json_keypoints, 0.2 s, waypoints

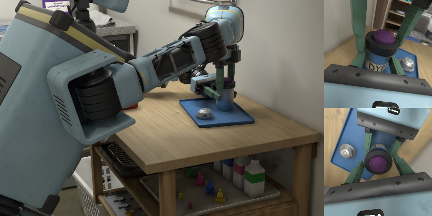R 633 -3 92, -1 1 -100, 86 51 0, 77. L 633 -3 53, 7 -98 -20, -100 -7 0, 55. Base. Camera -386 -1380 543, 47 83 -30, 87 -50 -2
{"right": {"points": [634.1, -3.7, 211.7, 591.3, -27.5, 91.9, 674.4, 22.0, 91.5]}, "left": {"points": [625.2, 113.7, 77.2, 596.1, -6.0, 52.7, 670.5, -0.9, 52.7]}, "base": [0.0, 0.0, 0.000]}

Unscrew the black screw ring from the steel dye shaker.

{"right": {"points": [633.7, -3.7, 211.7, 607.3, -17.9, 91.8, 657.8, 12.3, 91.5]}, "left": {"points": [625.4, 113.2, 78.2, 601.1, -6.0, 52.6, 665.7, -1.5, 52.5]}, "base": [-0.3, 0.0, 0.000]}
